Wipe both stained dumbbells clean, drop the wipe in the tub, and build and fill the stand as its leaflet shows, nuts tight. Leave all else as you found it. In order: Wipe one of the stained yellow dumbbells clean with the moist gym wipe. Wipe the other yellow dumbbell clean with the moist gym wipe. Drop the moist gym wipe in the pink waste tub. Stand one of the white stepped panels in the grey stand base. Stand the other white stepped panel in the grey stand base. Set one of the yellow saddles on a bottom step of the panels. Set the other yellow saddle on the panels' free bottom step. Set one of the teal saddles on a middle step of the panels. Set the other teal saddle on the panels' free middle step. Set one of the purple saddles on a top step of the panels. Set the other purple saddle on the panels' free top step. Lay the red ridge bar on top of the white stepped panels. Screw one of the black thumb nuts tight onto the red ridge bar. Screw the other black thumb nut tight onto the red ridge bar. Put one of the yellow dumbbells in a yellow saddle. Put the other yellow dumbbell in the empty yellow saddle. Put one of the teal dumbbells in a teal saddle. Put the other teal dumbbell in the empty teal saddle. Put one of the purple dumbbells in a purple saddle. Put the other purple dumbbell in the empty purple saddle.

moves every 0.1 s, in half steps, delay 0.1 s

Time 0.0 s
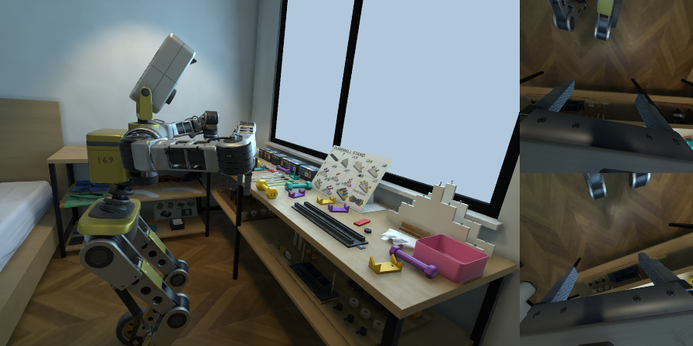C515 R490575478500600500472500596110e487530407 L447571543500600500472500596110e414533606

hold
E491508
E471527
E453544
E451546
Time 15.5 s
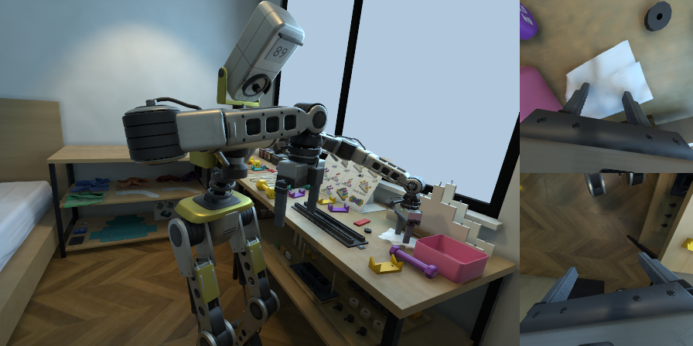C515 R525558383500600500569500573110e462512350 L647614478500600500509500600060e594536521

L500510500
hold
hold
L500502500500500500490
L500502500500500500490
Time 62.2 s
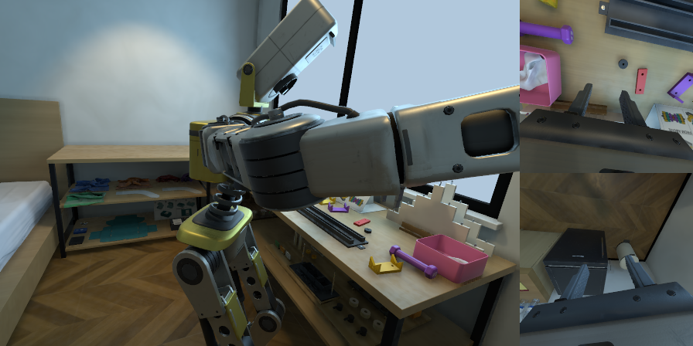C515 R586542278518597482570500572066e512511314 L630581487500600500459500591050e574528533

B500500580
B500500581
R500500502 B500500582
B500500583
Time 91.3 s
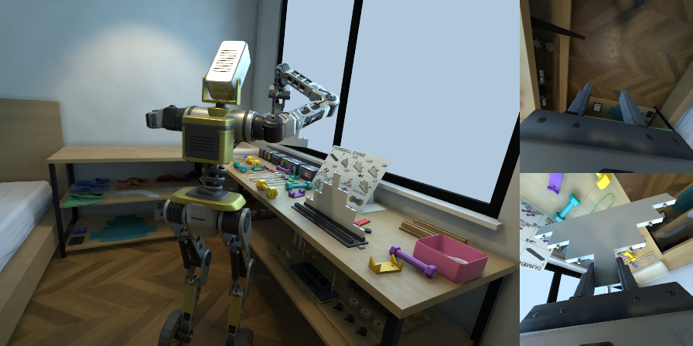C515 R527505605504588548401497512035e576492541 L414581653500600500408500460050e367528599

B500500418
R499498498 B500500417
B500500417
B500500419
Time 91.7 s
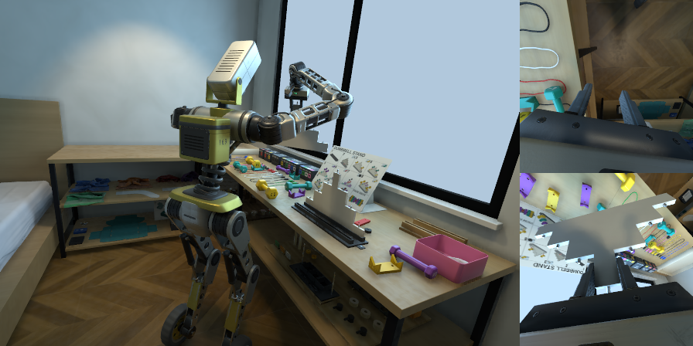C515 R549505584516588545407497537035e579492510 L452581660500600500401500485050e392528619

B500500421
B500500422
B500500424
B500500428
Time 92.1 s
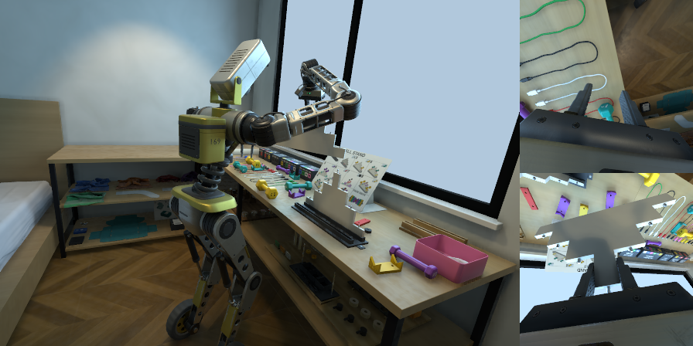C515 R565505559526588540419497559035e576492480 L489581657500600500401500510050e421528632

B500500431
B500500435
B500500439
R499498502 B500500443
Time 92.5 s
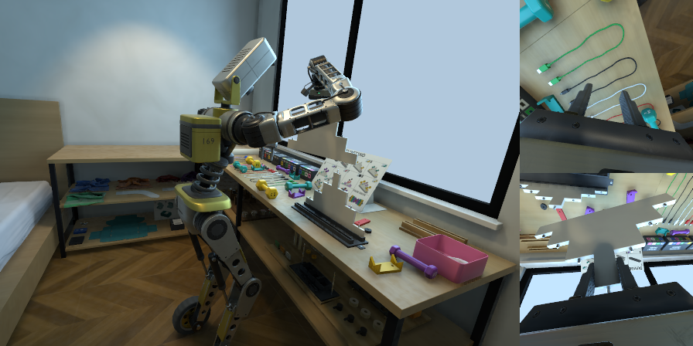C515 R573505535534588533434497575035e566492455 L520581647500600500405500531050e449528637

B500500448
B500500454
B500500459
L497500501 B500500464
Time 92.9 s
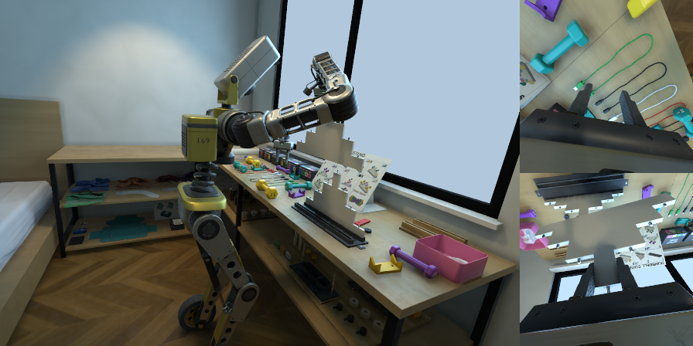C515 R575505516539588527447497585035e556492438 L541581635500600500411500546050e469528637

B500500471
B500500477
R499498502 B500500483
L497500501 B500500489
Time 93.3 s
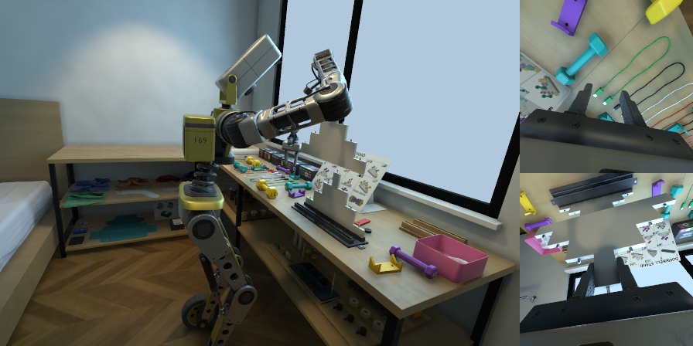C515 R575505505542588523455497589035e549492429 L553581627500600500416500554050e481528636

R499498502
hold
hold
hold
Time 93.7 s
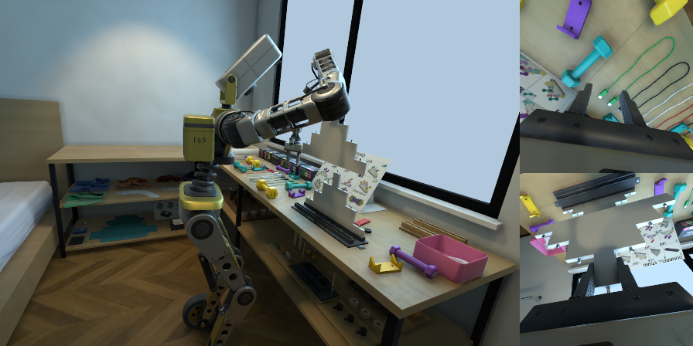C515 R575505503542588523457497590035e547492428 L555581625500600500417500556050e483528635

hold
R500516500
R500536500
R500560500
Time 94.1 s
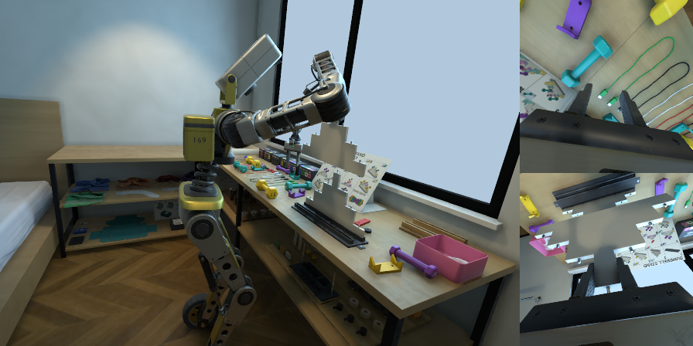C515 R575508503542588523457497590035e547493428 L554581625500600500417500556050e483528635

R501578498
R499592498
R498596499
R500598500
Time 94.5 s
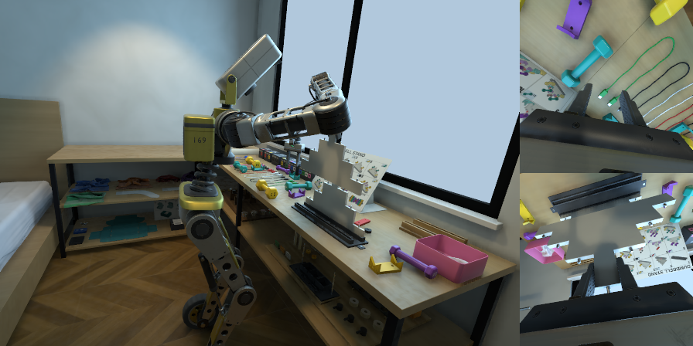C515 R575526503542588523457497590035e548501423 L555581625500600500417500556050e483528635

R500598500e498536485
R498594499
R498590499
R501580498
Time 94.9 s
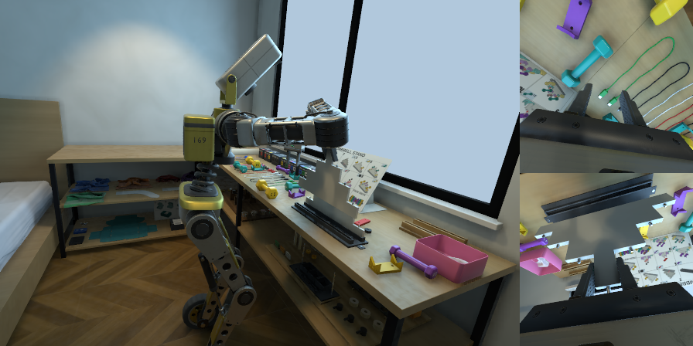C515 R575548503542588523457497590035e548510420 L555581625500600500417500556050e483528635

R501566498
R498550499
R498536499
R498518499
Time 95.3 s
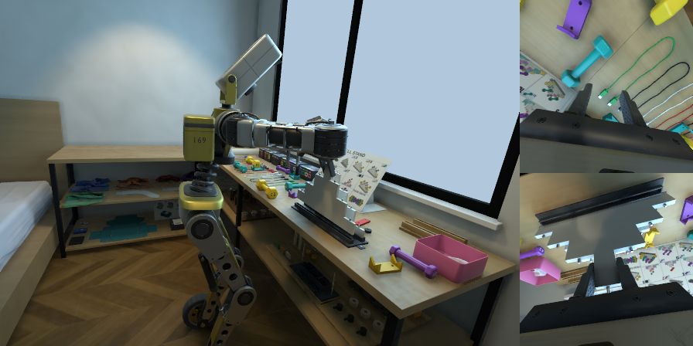C515 R575562503542588523457497590035e548517419 L555581625500600500417500556050e483528635

hold
hold
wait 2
R499498502500502500500
R497500503
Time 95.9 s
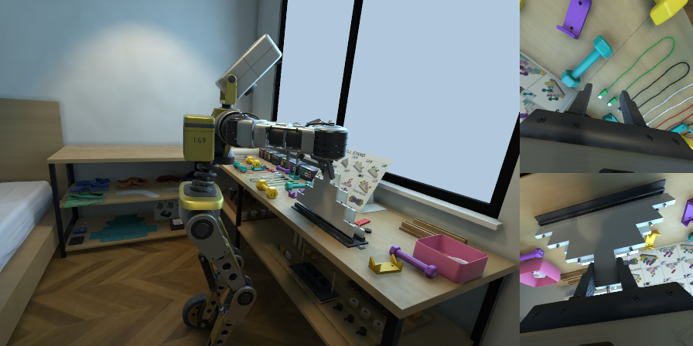C515 R575563503542588523457497590035e548518418 L555581625500600500417500556050e483528635

R497504503
R498508501
R498508499
R498508499
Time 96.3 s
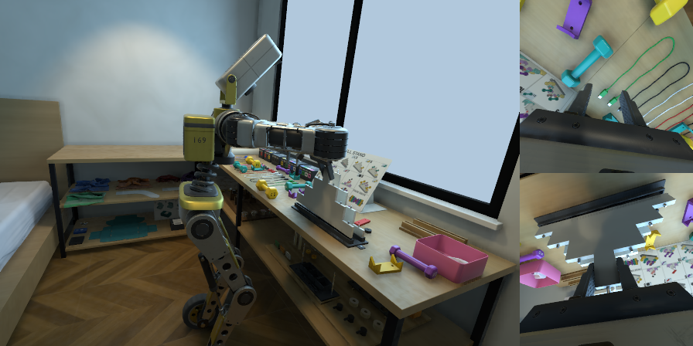C515 R575565503542588522458497591035e548519419 L555581625500600500417500556050e483528635

R501508498
R501506496
R501504496
R501504498498500499500
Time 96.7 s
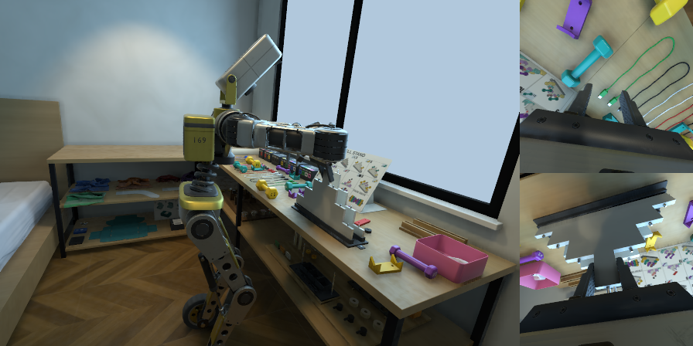C515 R575566503542588522458497591035e548520419 L555581625500600500417500556050e483528635

R499504502496500499500
R497502503
R498500501
hold
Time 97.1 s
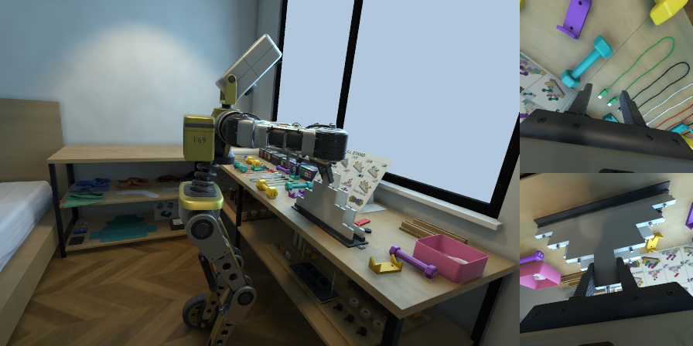C515 R575568503542588521458499591035e548520420 L555581625500600500417500556050e483528635

hold
R499504502498500499500
R499510502
R499512502
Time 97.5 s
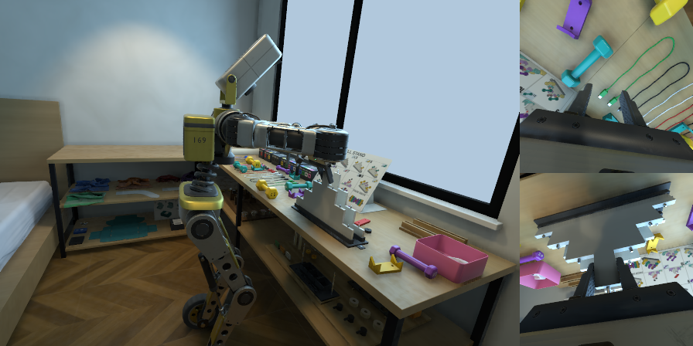C515 R575569504543588520458500591035e549520420 L554581625500600500417500556050e483528635

R498510501
R498506501
hold
hold
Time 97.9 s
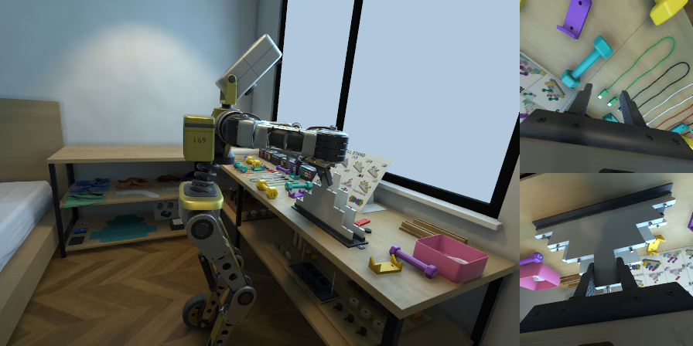C515 R575571504543588520458500591035e549521421 L555581625500600500417500556050e483528635

hold
R500500500500500500512
hold
hold
hold
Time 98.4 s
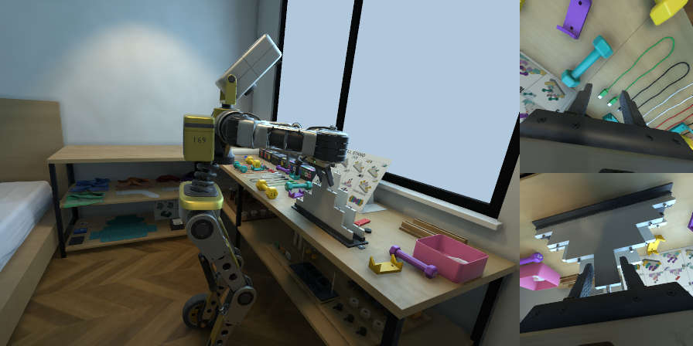C515 R575571504543588520458500591047e549521421 L554581625500600500417500556050e483528635

hold
hold
hold
hold
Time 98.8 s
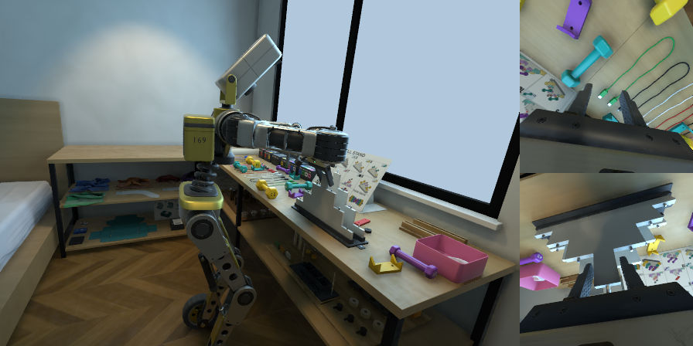C515 R575571504543588520458500591047e549521421 L554581625500600500417500556050e483528635

hold
hold
hold
R500482500 L508504486500504500500
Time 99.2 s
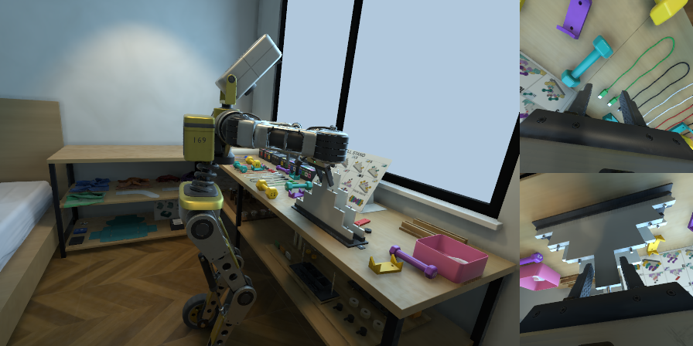C515 R575571504543588520458500591047e549521421 L554581625500600500417500556050e483528635

R500462500 L519510470502508499504
R500440500 L533518451503514497500
R501428498e499462504 L544522436503518497503
R502432492499502504500 L549524427505520497500
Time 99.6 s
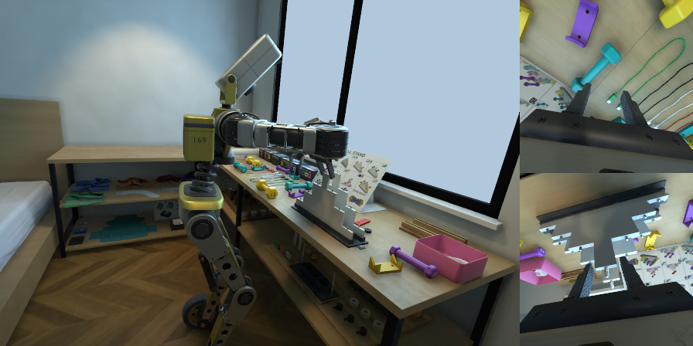C515 R575561504543588520458500591047e549518421 L560584617501600502422500563057e488529633

R503448482495504509500 L552526424505522497503
R506466466494506515500 L554528422503522497500
R507484454492506521500 L553528420504522495503
R508502446490508526500 L553526420504522495500
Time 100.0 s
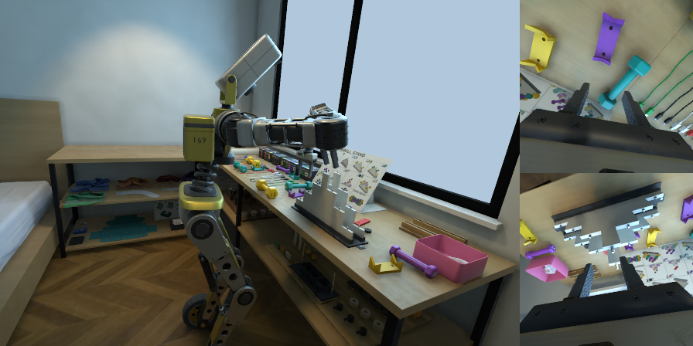C515 R575551498536592516461500592047e548512420 L572590600504600504433499575063e500532624

R508522440488510528500 L553526420504522495504
R509546436487510530500 L553526422502522494500
R507564435489508530500 L553526422502522494500
R507572442490508528500 L551524426504520495500
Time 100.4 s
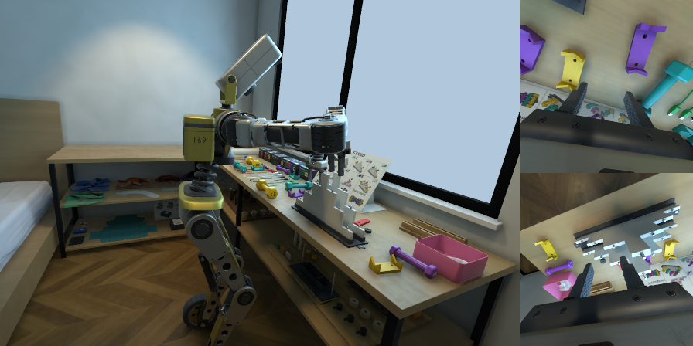C515 R577557485515599505467500595047e545514415 L583596582509599506447500585066e512535611

R506572452491508524500 L548522431504518495503
R505558470495506515500 L537518446501516496500
R502542486498502506500 L523512463501510498500
R499522496 L511506483501504498500
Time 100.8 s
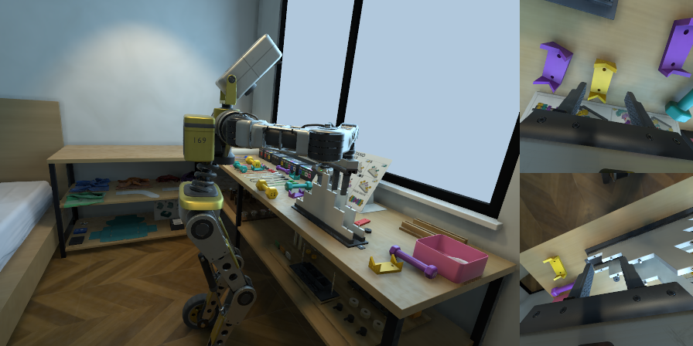C515 R578572476500600500472500596047e543519413 L593600568512599506459499591069e521537596

hold
hold
hold
L502516501498500499500
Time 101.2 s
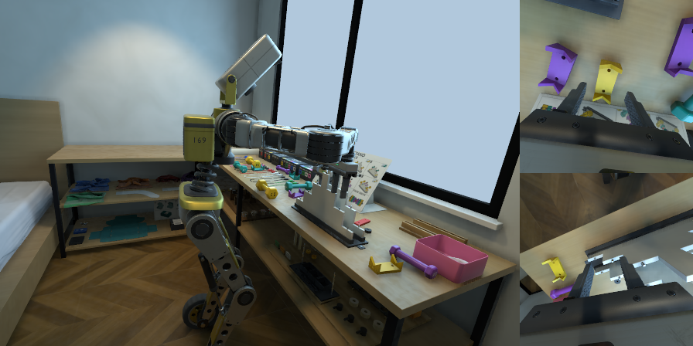C515 R578573476500600500472500596047e543520413 L594601567513599506460499591069e522537594

L506532502
L507548504
L507556504
L506550502
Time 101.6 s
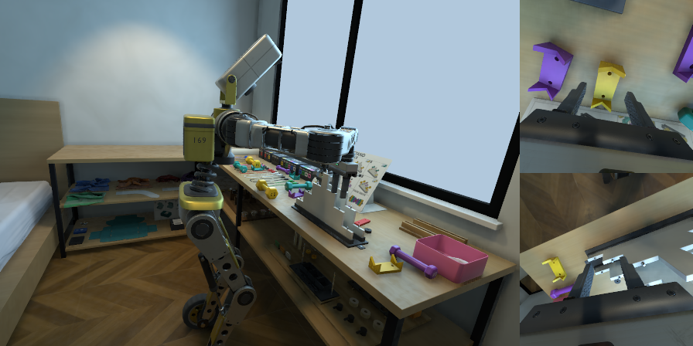C515 R578573476500600500472500596047e543520413 L595609568513599505460500591069e522540591

L506534502
L502518501
hold
hold
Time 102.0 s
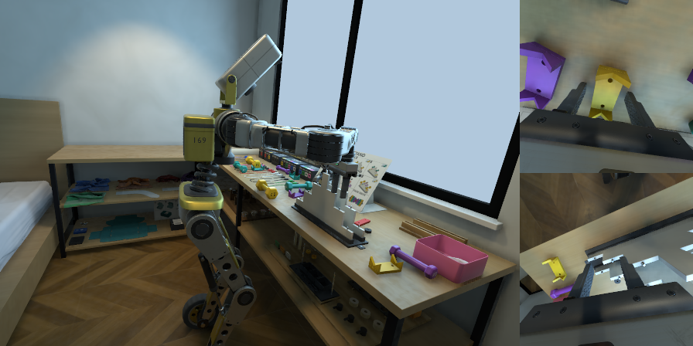C515 R578573476500600500472500596047e543520413 L595615568513599506460500591069e522544587

L500498500500502500460
L502498501500502500460
L500500500500500500460
L500500500500500500490
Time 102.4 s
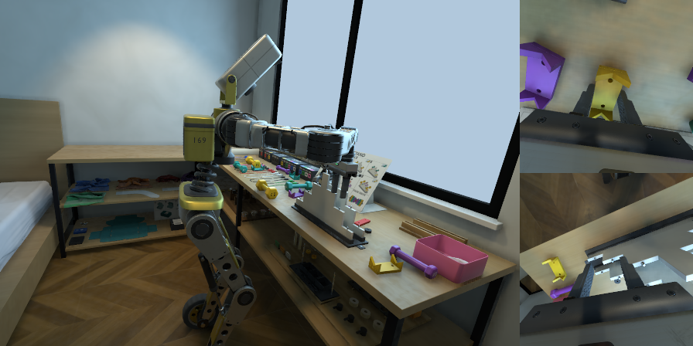C515 R578573476500600500472500596047e543520413 L596615568513599505460500592041e522544587

L500500500500500500490
L500500500500500500490
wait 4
L500482500
L500464500
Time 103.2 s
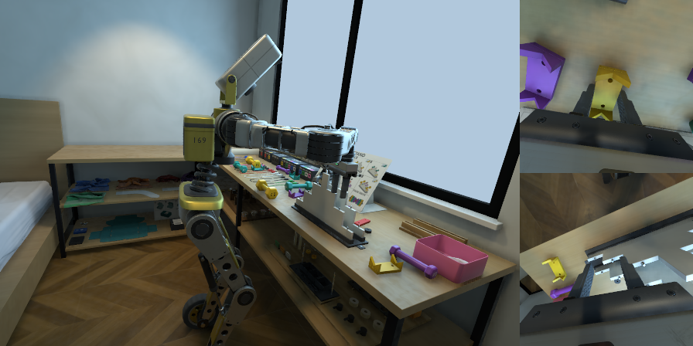C515 R578573476500600500472500596047e543520413 L595615568513599505460500592041e522544587

L499448498
L492440493
L479440485
L466448475500498500500
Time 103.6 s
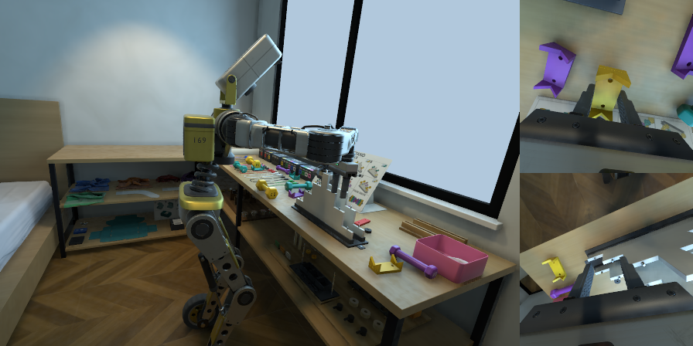C515 R578573476500600500472500596047e543520413 L594603567513599506460500592041e522539592

L451452460
L438454450
L431456446499498502500
L429456445
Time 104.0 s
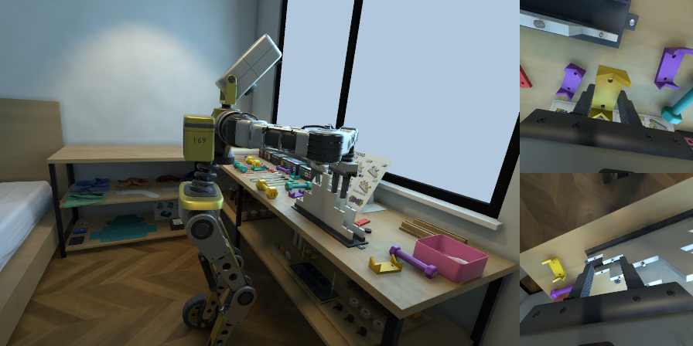C515 R578573476500600500472500596047e543520413 L582592557513599506459500591041e520535600

L431456444
L434460447500498500500
L444470456
L458486467e502506494
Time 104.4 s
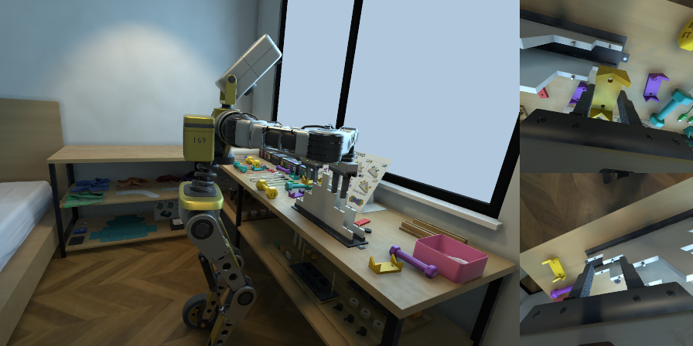C515 R578573476500600500472500596047e543520413 L567583546514599506458500591041e519531602

L474510476
L484532485499500502500
L492552493
L499564498
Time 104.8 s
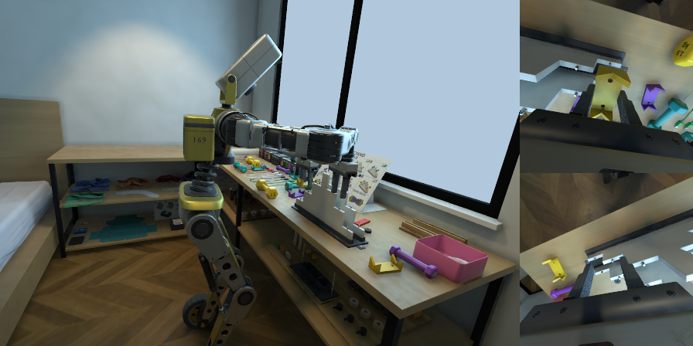C515 R578573476500600500472500596047e543520413 L562587541513599506458500591041e519534601

L500558500
L500542500
L500522500
hold
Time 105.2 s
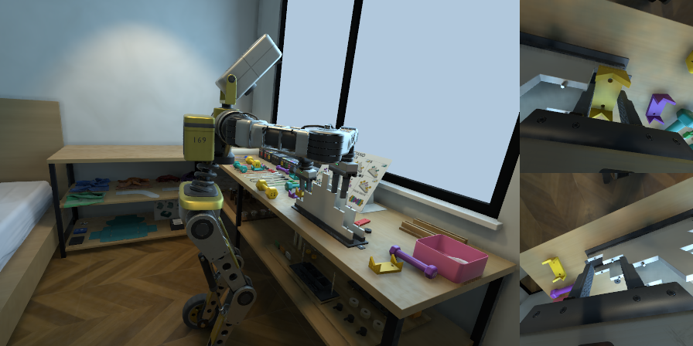C515 R578573476500600500472500596047e543520413 L562598541513599506458500591041e518539600

hold
L500504500
L500512500
L500514500
L500512500
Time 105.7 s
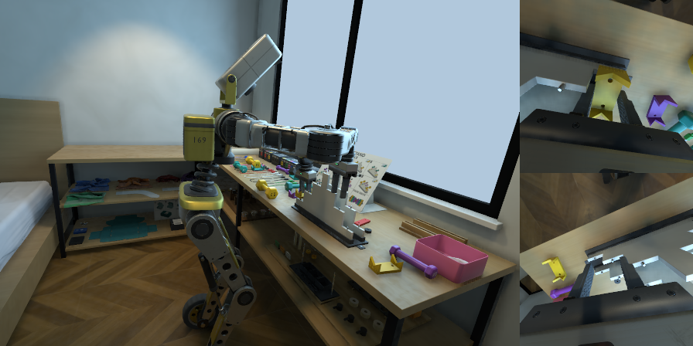C515 R578573476500600500472500596047e543520413 L562600541513599506458500591041e518540600

L500510500
L500510500
hold
hold
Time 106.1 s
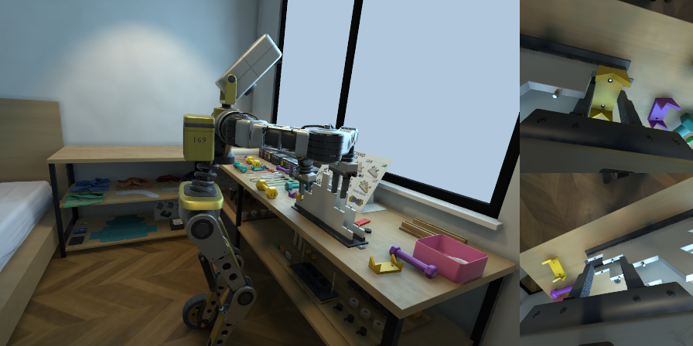C515 R578573476500600500472500596047e543520413 L562602541513599506458500591041e518541600

L500502500499500502511
hold
hold
hold
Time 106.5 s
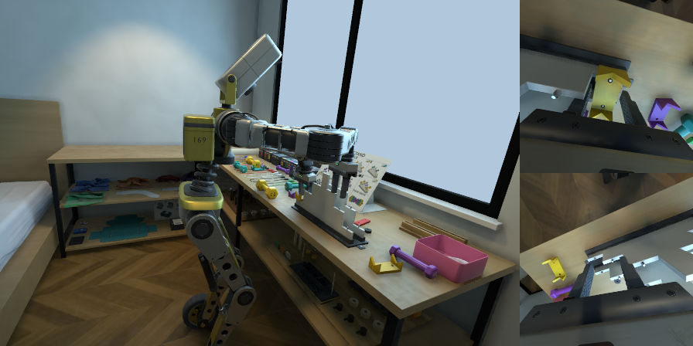C515 R578573476500600500472500596047e543520413 L562602541512599506458500591052e518542599

hold
hold
R502488499500502500500 L500480500
R503478497500506500500 L500460500
R504480493500514500500 L500436500
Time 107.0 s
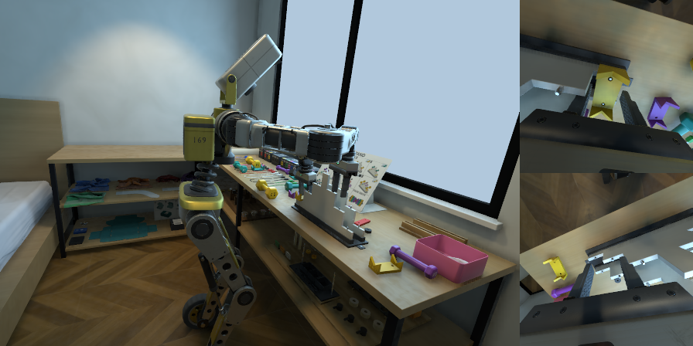C515 R579571475500600500473500596047e543520413 L562599541512599506458500591052e518541600

R507488490500522500500 L500422500
R509496484500530500500e493492494 L500430500
R511504483500534500500 L500450500
R512508481500536500500 L500484500
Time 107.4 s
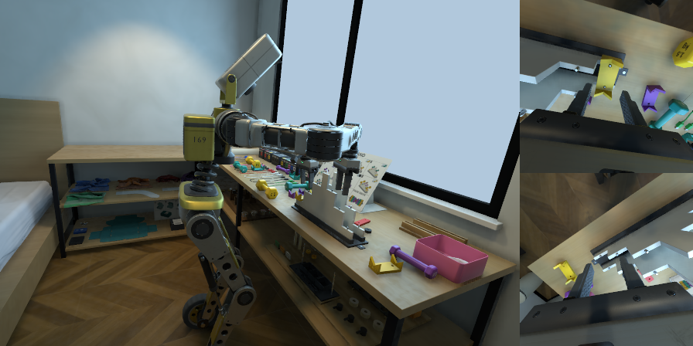C515 R580569473500600500491500600047e542518412 L562585541512599506458500591052e519533601

R512512481500538500503 L500514500
R512512481500538500500 L500532500
R512512481500536500500 L500536500
R512512481500536500500 L500524500
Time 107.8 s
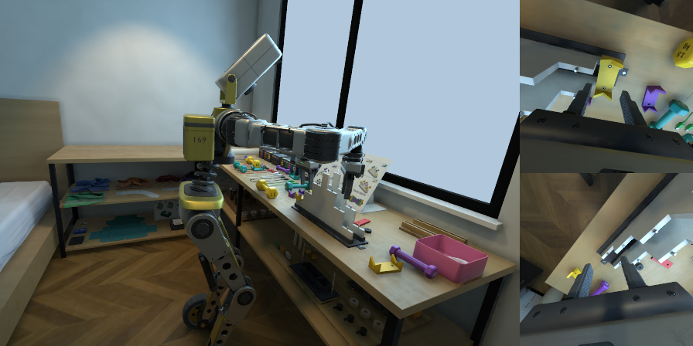C515 R583572468500600500520500598050e541519410 L562588541512599505458500591052e519534601

R512514481500536500500
R512514481500536500500
R512512481500538500500
R512512481500538500503
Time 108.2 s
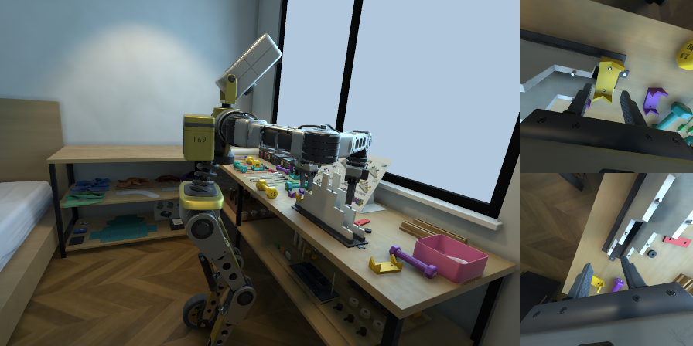C515 R586575464500600500547500588050e540520409 L562590541512599506458500591052e519535601

R512514481500536500500
R512514481500536500500
R512514481500536500500
R512512481500536500500
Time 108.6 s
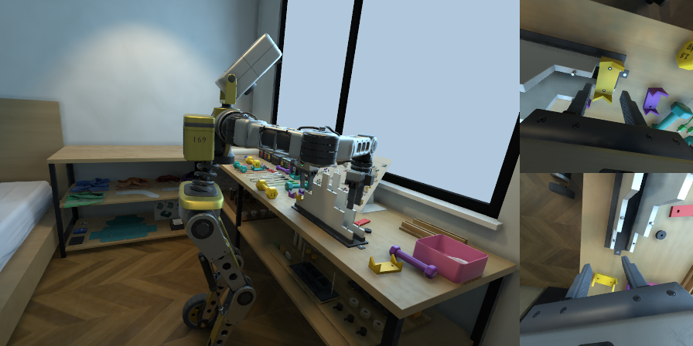C515 R588578460500600500570500571053e539521408 L562590541512599506458500591052e519535601

R512514481500536500500
R512514481498538499503
R510514480498538499500
R512512481500536500500e495496494
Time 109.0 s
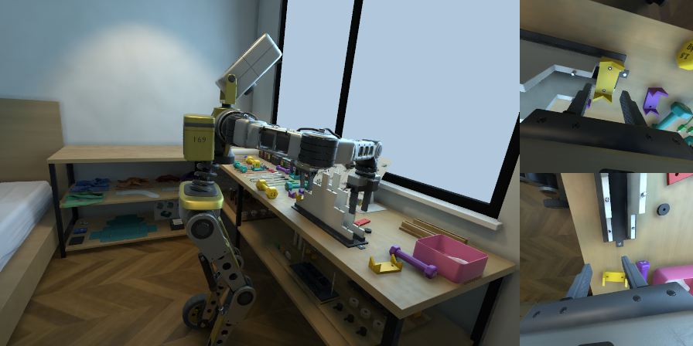C515 R591581455500600500588500548057e538522407 L562590541512599506458500591052e519535601

R512512481501536498500
R511512483501536498500 L500500500
R512514481500536500503
R512514481500536500500
